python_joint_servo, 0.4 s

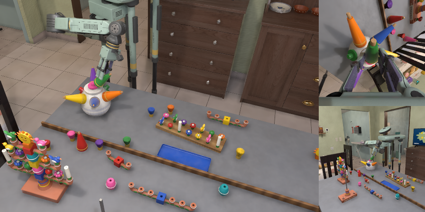R joints 2 117 -74 109 -81 108 23, 536 346 247, 42 -7 -90, 90 -6 43, 35. Torso joints 609. Base. Camera 1292 1284 1085, -60 -45 -66, -63 78 3
arm.servo_j([0.036, 2.045, -1.285, 1.911, -1.419, 1.882, 0.399])
arm.gripper.move(0.035)
torso.move(0.609)
base.move(0.000, 0.000, 0.000)

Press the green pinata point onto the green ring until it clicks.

arm.servo_j([-0.039, 2.008, -1.206, 2.085, -1.269, 1.894, 0.002])
arm.gripper.move(0.033)
